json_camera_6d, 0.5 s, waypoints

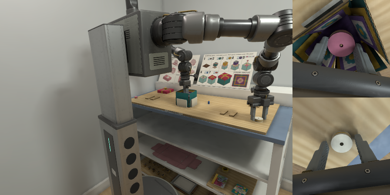R 601 107 862, 8 96 26, 99 -9 4, 53. L 297 -17 1201, 11 96 27, 2 27 -96, 51. Base. Camera 416, -8 -96 -27
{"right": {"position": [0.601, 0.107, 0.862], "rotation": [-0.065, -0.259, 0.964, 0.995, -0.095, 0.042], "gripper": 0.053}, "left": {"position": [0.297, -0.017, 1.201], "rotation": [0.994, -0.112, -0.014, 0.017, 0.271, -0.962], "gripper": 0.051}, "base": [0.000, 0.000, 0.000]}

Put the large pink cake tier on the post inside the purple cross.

{"right": {"position": [0.601, 0.107, 0.862], "rotation": [-0.066, -0.259, 0.964, 0.995, -0.095, 0.042], "gripper": 0.053}, "left": {"position": [0.301, 0.022, 1.212], "rotation": [0.993, -0.114, -0.015, 0.017, 0.272, -0.962], "gripper": 0.036}, "base": [0.000, 0.000, 0.000]}
